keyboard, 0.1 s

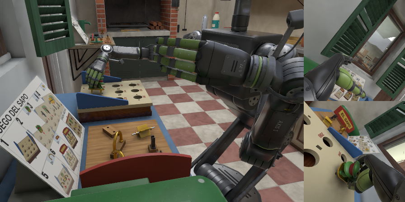R -303 399 1078, -33 89 -32, 10 -30 -95, 46, tips 15 15 124, 22 74 125, 4 77 125, -12 69 122, -28 71 109. L 61 88 452, -63 5 78, 75 29 59, 96, tips 15 12 123, 21 -106 124, 4 -106 125, -13 -107 122, -28 -104 102. Base. Camera 518, 0 41 91, 100 -1 0

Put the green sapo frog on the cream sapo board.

R> w1 i4 q2 x15
